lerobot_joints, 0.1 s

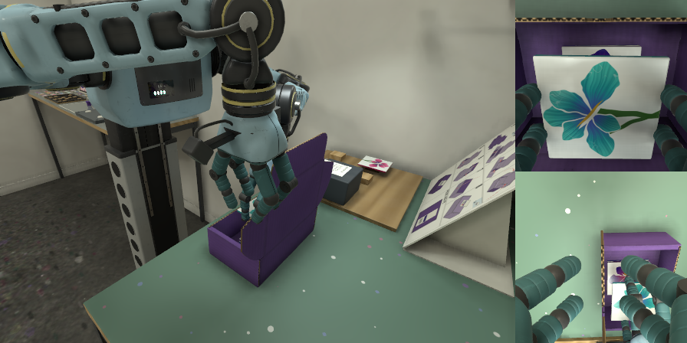R joints 96 38 -86 80 98 -95 -136, 541 -179 214, -2 10 -99, -100 1 3, 30, tips 19 -23 131, 19 23 131, -19 23 131, -19 -23 131. L joints 71 4 -74 77 68 -99 -23, 473 -41 98, 0 1 -100, 2 100 1, 89, tips 19 53 131, 19 -53 131, -19 -53 132, -19 52 132. Torso joints 698. Base. Camera 733 -418 416, -55 70 -45, 78 62 3
{"right_j1.pos": 95.8, "right_j2.pos": 38.3, "right_j3.pos": -86.3, "right_j4.pos": 80.5, "right_j5.pos": 98.5, "right_j6.pos": -94.8, "right_j7.pos": -136.1, "right_grip.pos": 27, "right_thumb_x.pos": 18.5, "right_thumb_y.pos": -23.0, "right_thumb_z.pos": 131.4, "right_index_x.pos": 18.6, "right_index_y.pos": 23.3, "right_index_z.pos": 131.3, "right_middle_x.pos": -18.6, "right_middle_y.pos": 23.3, "right_middle_z.pos": 131.2, "right_ring_x.pos": -18.6, "right_ring_y.pos": -23.3, "right_ring_z.pos": 131.3, "left_j1.pos": 70.8, "left_j2.pos": 4.1, "left_j3.pos": -74.0, "left_j4.pos": 76.5, "left_j5.pos": 67.7, "left_j6.pos": -99.2, "left_j7.pos": -23.1, "left_grip.pos": 80, "left_thumb_x.pos": 18.5, "left_thumb_y.pos": 52.5, "left_thumb_z.pos": 131.2, "left_index_x.pos": 18.6, "left_index_y.pos": -53.1, "left_index_z.pos": 131.5, "left_middle_x.pos": -18.6, "left_middle_y.pos": -53.2, "left_middle_z.pos": 131.6, "left_ring_x.pos": -18.6, "left_ring_y.pos": 52.5, "left_ring_z.pos": 131.5, "t1.pos": 697.9, "forward.pos": 0.0, "left.pos": 0.0, "turn_left.pos": 0.0}

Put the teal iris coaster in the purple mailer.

{"right_j1.pos": 95.8, "right_j2.pos": 38.4, "right_j3.pos": -86.3, "right_j4.pos": 80.5, "right_j5.pos": 98.5, "right_j6.pos": -94.8, "right_j7.pos": -136.2, "right_grip.pos": 27, "right_thumb_x.pos": 18.5, "right_thumb_y.pos": -23.6, "right_thumb_z.pos": 131.4, "right_index_x.pos": 18.6, "right_index_y.pos": 23.2, "right_index_z.pos": 131.4, "right_middle_x.pos": -18.6, "right_middle_y.pos": 23.1, "right_middle_z.pos": 131.3, "right_ring_x.pos": -18.6, "right_ring_y.pos": -23.0, "right_ring_z.pos": 131.1, "left_j1.pos": 71.2, "left_j2.pos": 4.4, "left_j3.pos": -74.6, "left_j4.pos": 76.7, "left_j5.pos": 68.2, "left_j6.pos": -98.5, "left_j7.pos": -22.8, "left_grip.pos": 67, "left_thumb_x.pos": 18.5, "left_thumb_y.pos": 40.8, "left_thumb_z.pos": 132.2, "left_index_x.pos": 18.6, "left_index_y.pos": -33.0, "left_index_z.pos": 132.4, "left_middle_x.pos": -18.6, "left_middle_y.pos": -34.1, "left_middle_z.pos": 133.1, "left_ring_x.pos": -18.6, "left_ring_y.pos": 32.5, "left_ring_z.pos": 132.8, "t1.pos": 698.0, "forward.pos": 0.1, "left.pos": 0.0, "turn_left.pos": 0.0}
